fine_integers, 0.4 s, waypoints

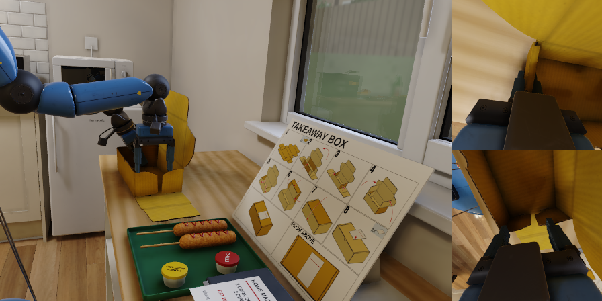R 558 -113 89, 0 0 -100, 100 2 0, 79. L 566 147 28, 46 4 -89, 9 -100 0, 13. Base. Camera 373 -1097 417, 37 89 -26, 93 -36 7
55797,-11283,8856,-21951,-22465,60,7943,56624,14742,2778,-30282,-1315,-7350,1335,0,0,0

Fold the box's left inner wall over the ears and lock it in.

55715,-11310,7560,-21962,-22450,26,8000,56805,14929,710,-30247,-1295,-7501,937,-7,5,5
